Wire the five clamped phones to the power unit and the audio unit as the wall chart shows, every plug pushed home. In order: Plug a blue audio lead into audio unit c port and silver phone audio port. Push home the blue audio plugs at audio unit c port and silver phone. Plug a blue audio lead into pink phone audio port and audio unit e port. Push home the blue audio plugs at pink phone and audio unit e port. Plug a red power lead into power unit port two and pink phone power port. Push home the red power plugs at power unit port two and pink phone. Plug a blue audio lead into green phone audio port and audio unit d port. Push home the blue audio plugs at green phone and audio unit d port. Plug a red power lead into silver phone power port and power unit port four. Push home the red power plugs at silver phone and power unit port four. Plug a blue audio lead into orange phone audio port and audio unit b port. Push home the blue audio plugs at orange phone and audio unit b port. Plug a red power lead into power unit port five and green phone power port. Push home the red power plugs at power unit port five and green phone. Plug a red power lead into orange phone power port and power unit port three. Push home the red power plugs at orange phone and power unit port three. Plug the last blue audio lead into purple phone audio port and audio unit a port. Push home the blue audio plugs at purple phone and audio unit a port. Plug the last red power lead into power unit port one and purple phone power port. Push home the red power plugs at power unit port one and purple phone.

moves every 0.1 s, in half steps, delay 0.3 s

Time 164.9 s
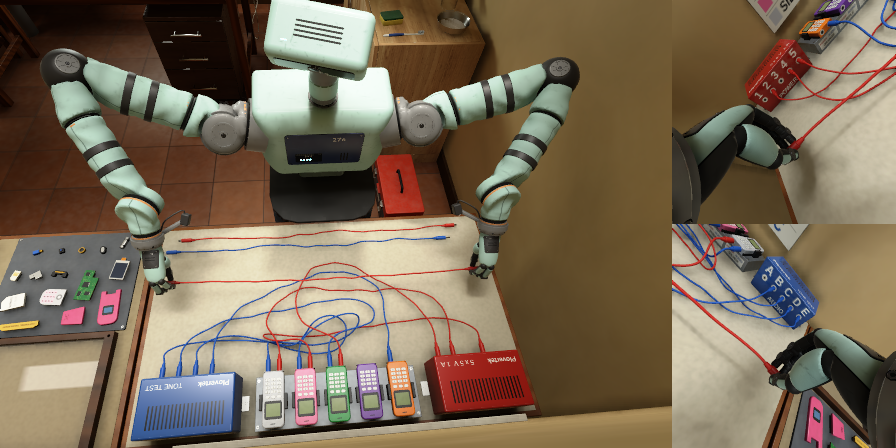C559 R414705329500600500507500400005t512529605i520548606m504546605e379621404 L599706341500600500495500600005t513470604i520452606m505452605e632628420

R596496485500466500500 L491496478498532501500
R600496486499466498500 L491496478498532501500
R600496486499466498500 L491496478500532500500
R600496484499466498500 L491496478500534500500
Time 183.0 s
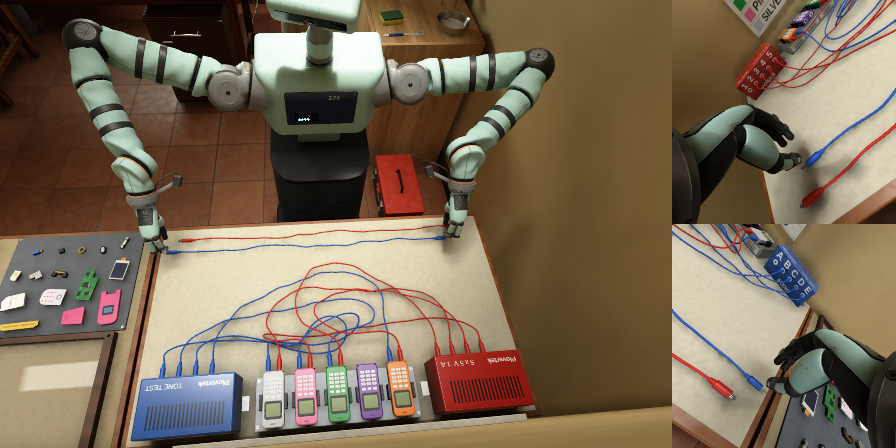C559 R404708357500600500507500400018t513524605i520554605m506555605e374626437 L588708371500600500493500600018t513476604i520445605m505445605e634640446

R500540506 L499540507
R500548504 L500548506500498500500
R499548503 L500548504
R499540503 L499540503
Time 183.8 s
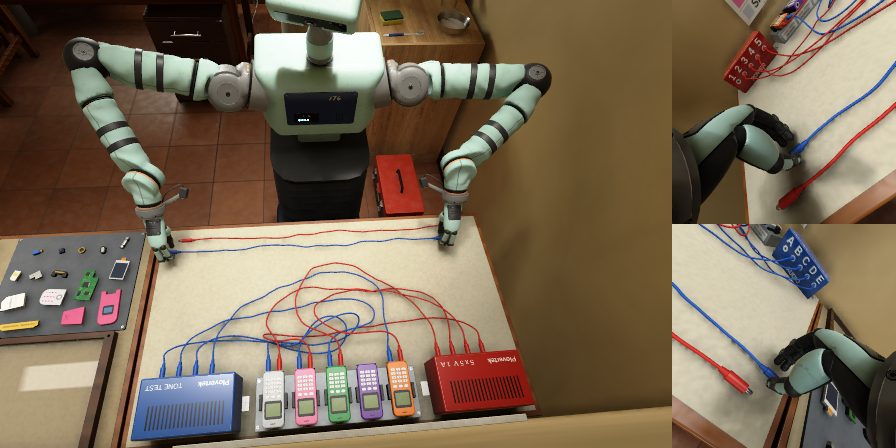C559 R403721357500600501507501400018t513524605i520554605m506555605e371635433 L588721371500600500492500600018t513476604i520445605m505445605e635649443

hold
Rt501502500i500498500m500498500 Lt500499500i499503500m500502500
R500500500t501504500i500496500m500496500 Lt500496500i500505500m500504500
R498498501 L500498500
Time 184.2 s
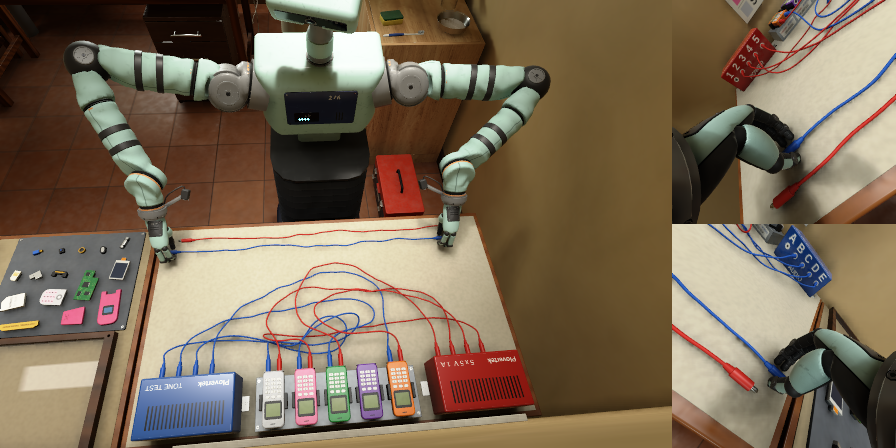C559 R404722358500600500507500400017t512525604i520554605m506555605e371635432 L588722371500600500492500600017t513475604i520445605m505445605e635649443

Rt501505500i500495500m500496500 Lt500496500i500506500m500504500
Rt501506500i500496500m500496501 Lt500496500i500506500m500504500
Ri500495500m500496500 Lt500496500i499506500m500504500
Ri500495500m500495500 Lt500501500i499507499m500502500
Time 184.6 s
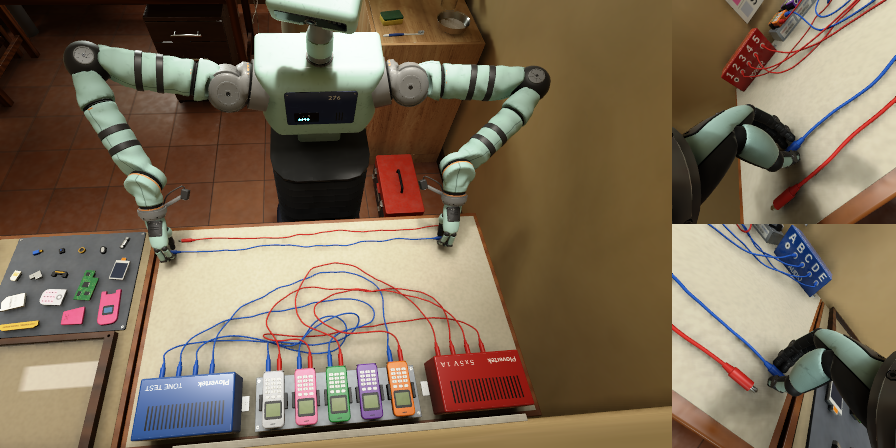C559 R403722358500600501507501400012t512526605i520550605m506551605e371635433 L588722371500600500492500600010t513472604i521449606m505449605e635649443

R500500500t501506498i500498499m500498499 L499500503500500500500t500496498i499504498m500501499
Rt501513496i499496498m499496498 Lt501489496i499505497m500504498
Rt502519493i498494497m499494496 Lt502482494i498507497m500506497
Rt502519492 Lt502483494
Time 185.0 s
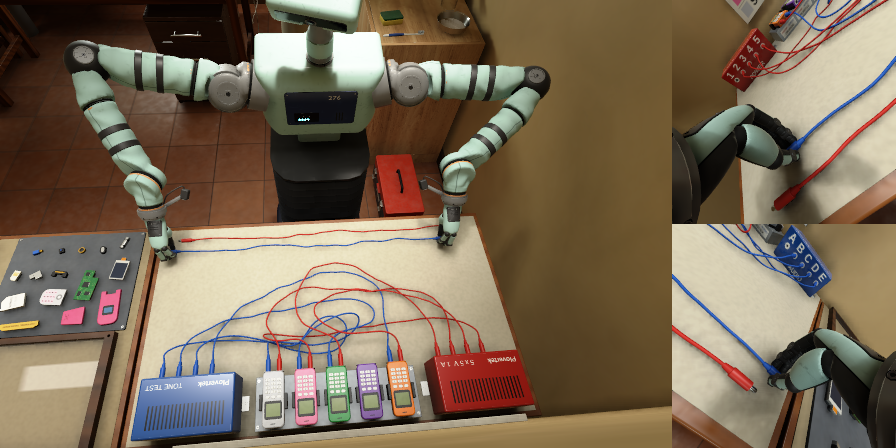C559 R403722358500600500507500400008t512527606i520547606m506548606e371635433 L588722371500600500492500600008t513472605i520452606m505451605e635649443

Rt502519493i499492497m500493497 Li498508497
hold
R500496500 L501496502
R500478500 L499478503m499507497
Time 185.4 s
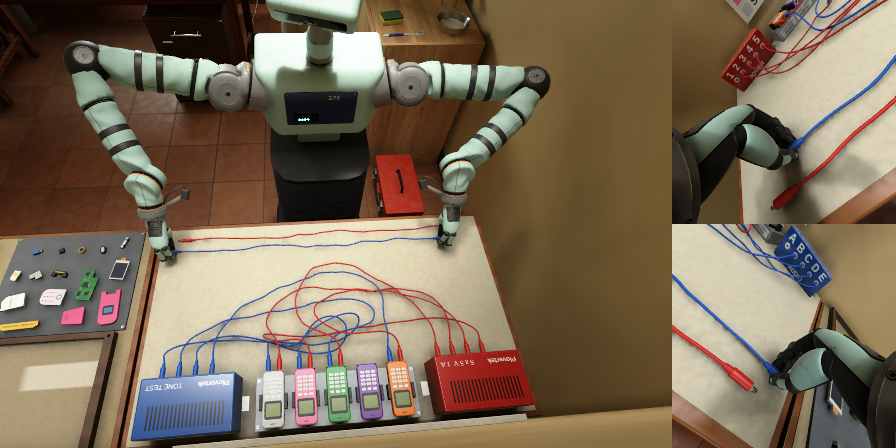C559 R403722358500600500507500400005t512530604i520548605m505548605e371635433 L588722371500600500492500600005t513469604i520452606m506451605e635649443

R500458500 L499458503
R499444503t502517494m498491496 L501444502
R500440504 L501440502
R502444504 L502446504
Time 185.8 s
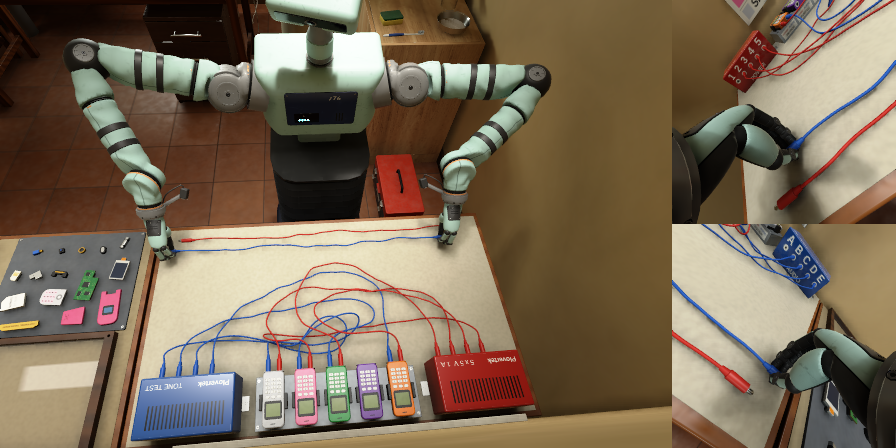C559 R403718357500600500507500400005t512530604i521547605m506548605e372632434 L588718371500600500492500600005t513470604i520452605m505451605e635646444

R501454502 L501456502
R500474500 L500474500
hold
hold
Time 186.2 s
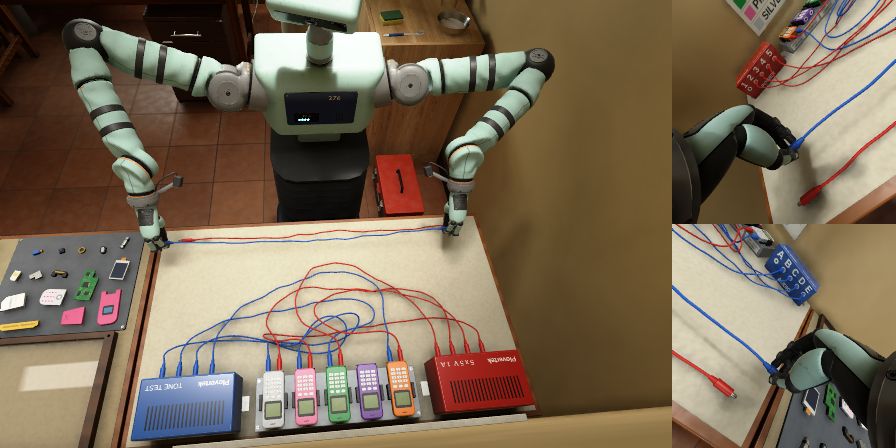C559 R403706358500600500507500400005t512530605i521547605m504548605e375624438 L588706371500600500492500600005t513470604i520452605m505451605e633638447

hold
hold
hold
R500496504
hold
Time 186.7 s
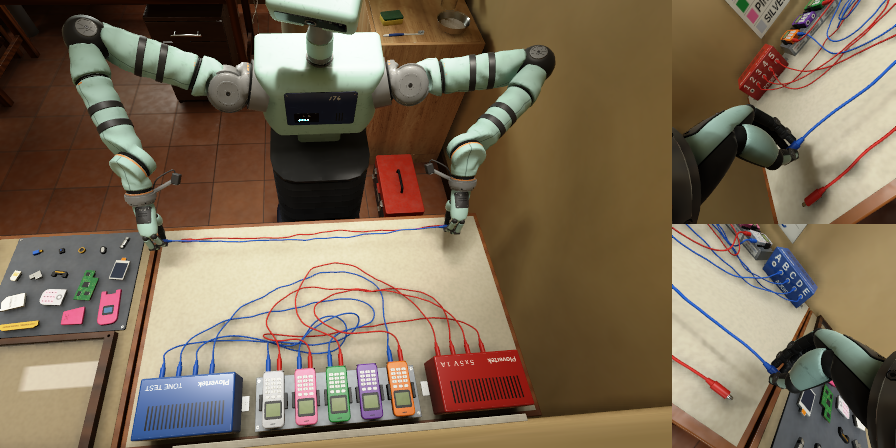C559 R403705357500600500507500400005t512530605i521547605m504548605e375624438 L588705371500600500492500600005t513470604i520452605m505451605e633638448

R499498503
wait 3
B504500500
B516500499
Ri497491497 B531499499
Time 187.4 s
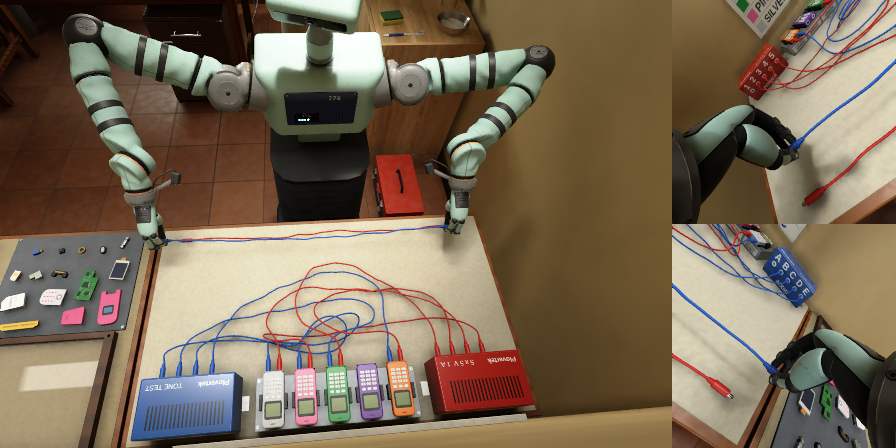C559 R403705358500600500507500400005t512530605i521547605m504548605e375623439 L588705371500600500492500600005t513470604i520452605m505451605e633638448

B541499499
B542499498
B534499498
B519499499
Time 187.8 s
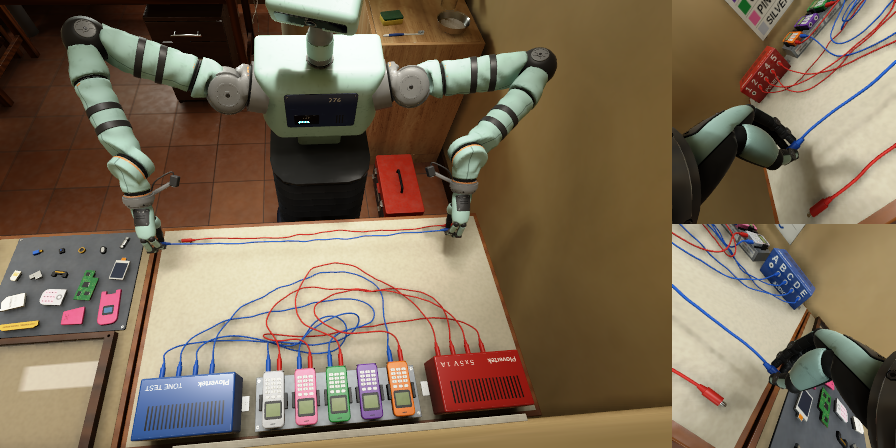C559 R403705350500600500507500400005t512530605i520548605m504548605e376624427 L588705363500600499492501600005t513470604i520452605m505451605e634638435

L499486522
hold
hold
hold
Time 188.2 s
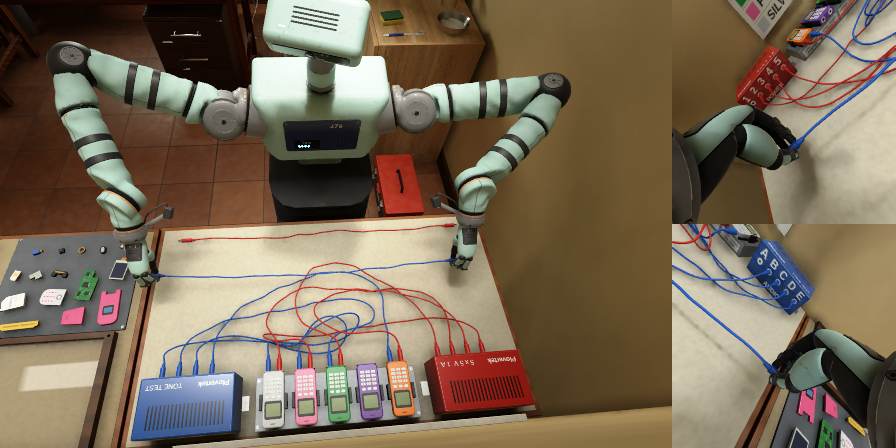C559 R404706334500600501507501400005t512530605i519548606m504547605e377622419 L588706347500600501493499600005t513470604i520452605m505451605e634637426

hold
hold
hold
hold
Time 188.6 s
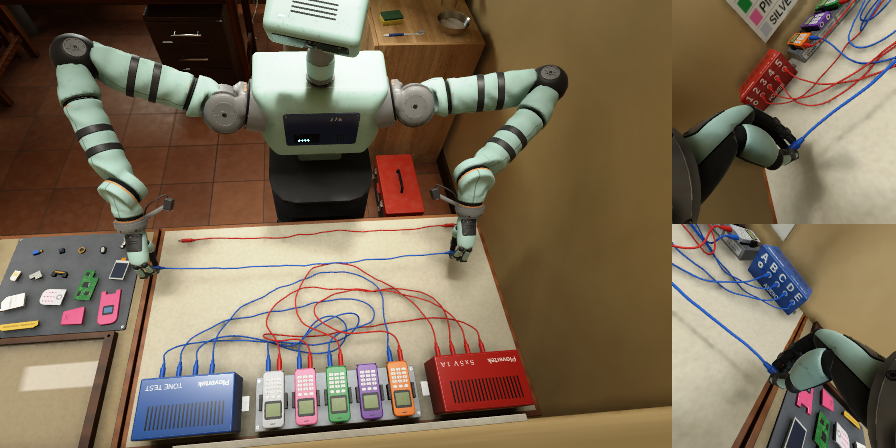C559 R403705338500600500507500400005t512530605i519548606m504547605e376624418 L588705350500600500493500600005t513470604i520452605m505451605e634638425

Rt501517494i499490496
hold
hold
hold
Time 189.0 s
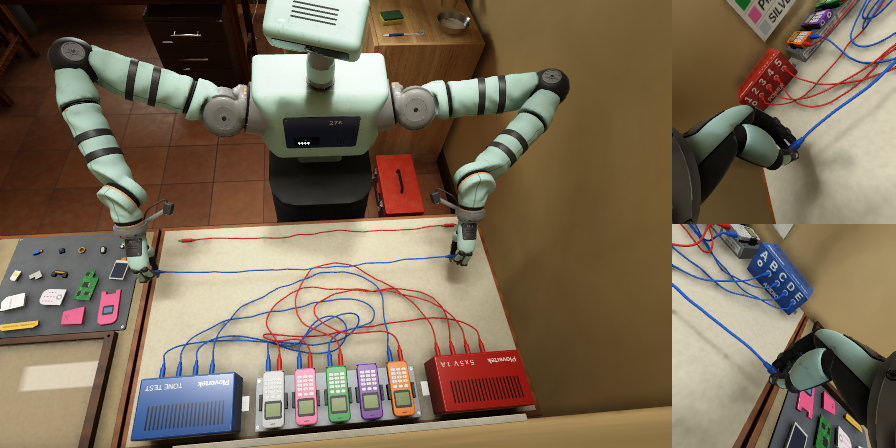C559 R403705337500600500507500400005t512530605i519548606m504547605e376623418 L588705350500600500493500600005t513470604i520452605m505451605e634638426

hold
hold
hold
R503496501500498500500 L497496499500502500500
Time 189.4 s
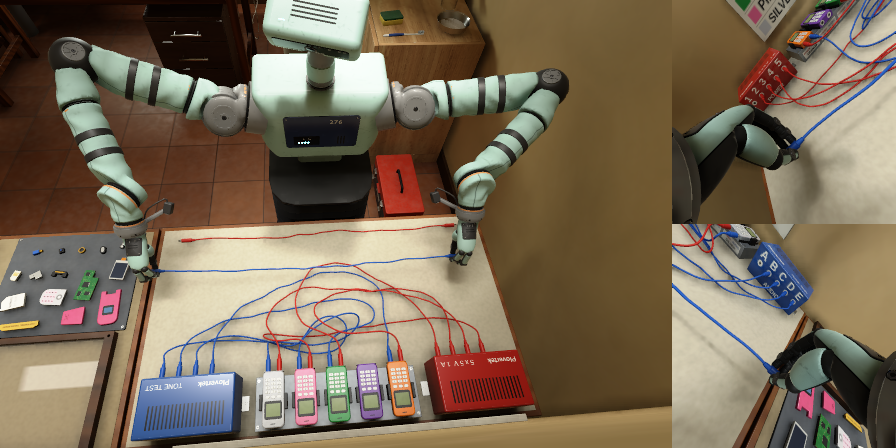C559 R403706337500600500507500400005t512530605i519547605m504547605e376623418 L588705349500600500493500600005t513470604i520452605m505451605e634638425

R514496492500488500500 L484496487500512500500
R526498480500476500500 L468496475500524500500
R535498474500468500500 L455496467500532500500
R538496471500464500500 L451494462500534500500
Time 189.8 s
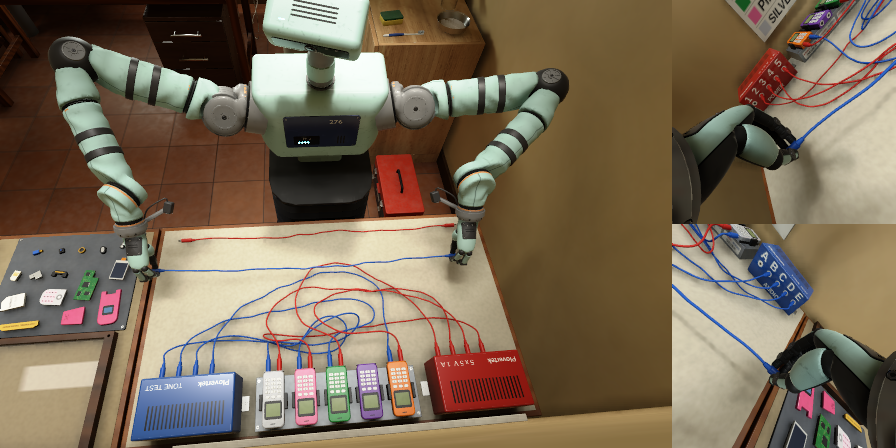C559 R404705337500600500508500400005t512530605i519547605m504547605e376624417 L587705349500600500495500600005t513470604i520452605m505451605e634639424

R540496472499464498500 L451494462498536501500
R541498474499464498500 L449494463498536501500
R540496472498464501500 L449492463500534500500
R538496473498464501500 L451494462500534500500
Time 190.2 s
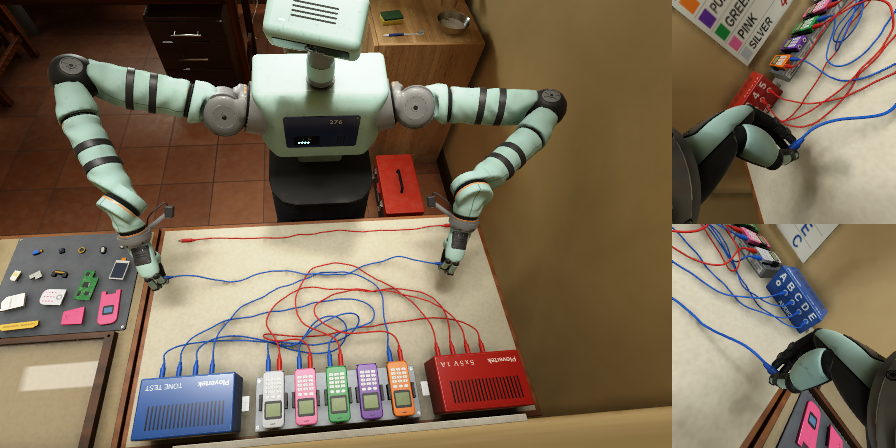C559 R412705330500600501533501406005t512530605i519547605m504547605e372634411 L577705341501600501519499598005t513470604i520452605m505451605e634649413

R540496472499464498500 L451494462499536503500
R540496472499464498500 L451494462499536503500
R540496472498464501500 L451494462498536501500t501485495i499507498
R540496472498464501500 L452494464498534501500
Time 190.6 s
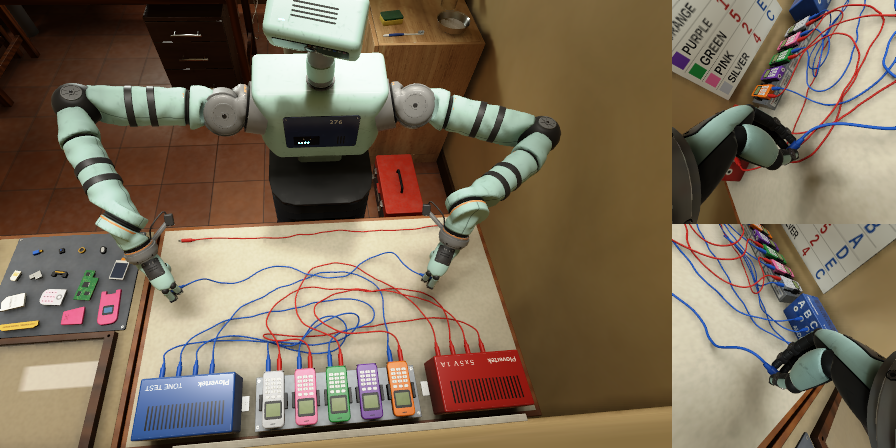C559 R421705324500600500558500418005t512530605i519547605m504547605e371646402 L566704332501600501545499589005t513470604i520452605m505451605e631658401

R538496473500464500500 L452494464500534500500
R538496473500464500500 L451492462500536500500
R540496472500464500500 L451492462498536501500
R540496472498466501500 L454494463498534501500
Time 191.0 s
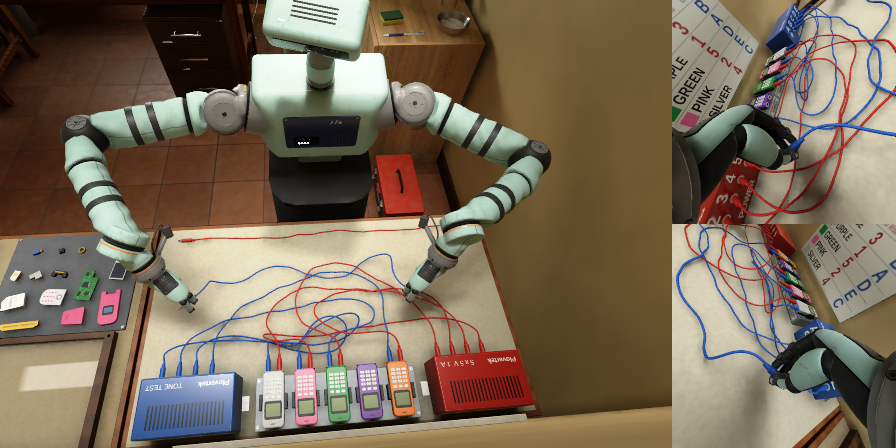C559 R430705317500600500578500438005t512530605i519547605m504547605e374657391 L555703323500600500568500574005t512469604i520452606m505451605e624664388

R540496472497466499500 L454494463498534501500
R538496473500464500500 L451494462498536501500
R538496473500464500500 L449494463498536501500
R540496472498466501500 L452492464498534501500
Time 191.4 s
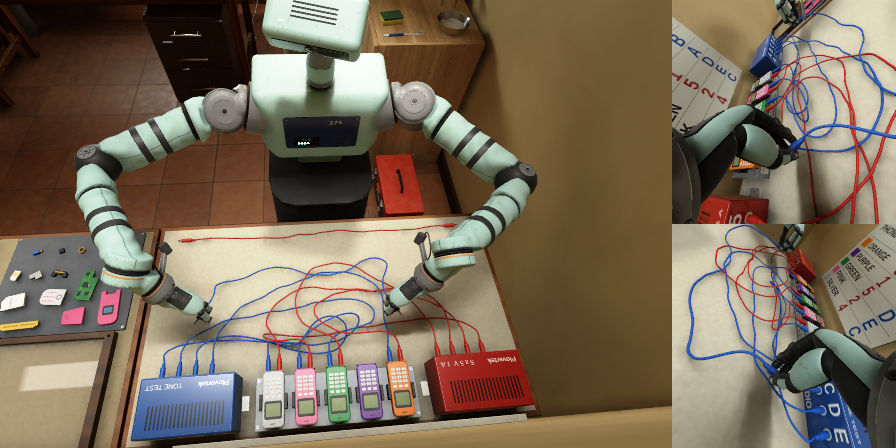C559 R438705310500600500592500462005t512530605i519547605m504547605e382665379 L544702314500600501585500552005t512469604i520452606m505451605e613668376

R542498471498466501500 L454494463500534500500
R539502468498466501500 L455498460500532500500
R530516459498474501500 L462516462498528501500
R523528451500482500500 L474534463497520499500
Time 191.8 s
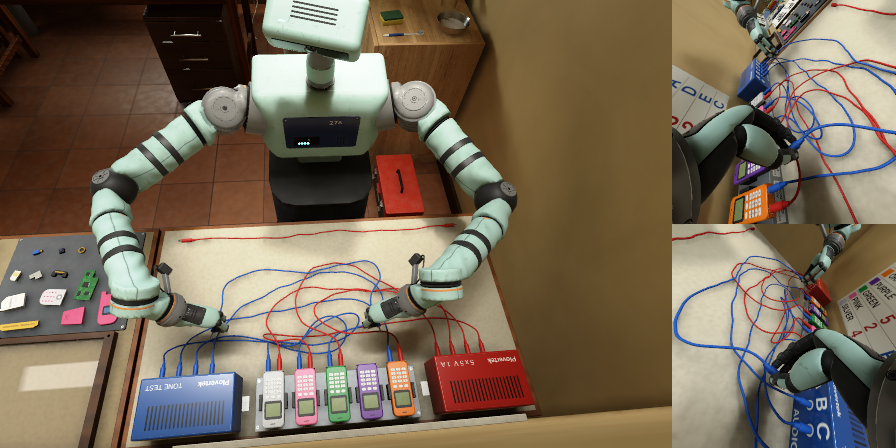C559 R447705303500600500599500489005t512530605i519547605m504547605e393668366 L533702305500600501596500527005t512469604i520452606m505451605e597669364

R515526454 L488542472497510499500
R508516462 L499538483
R503504481 L504520494
hold
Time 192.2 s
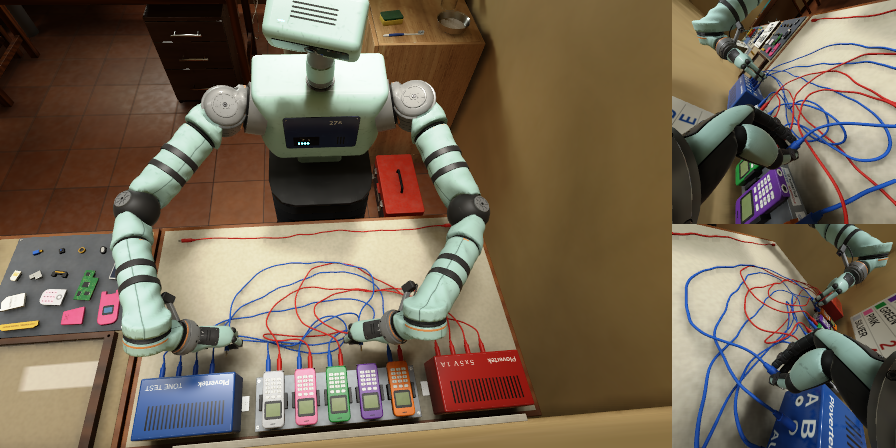C559 R453710293501600501600499507005t512530605i519547605m504547605e409671356 L525707296500600501600500507005t512469604i520452606m505451605e582671358

R499496503498500501500
hold
L501498502
hold
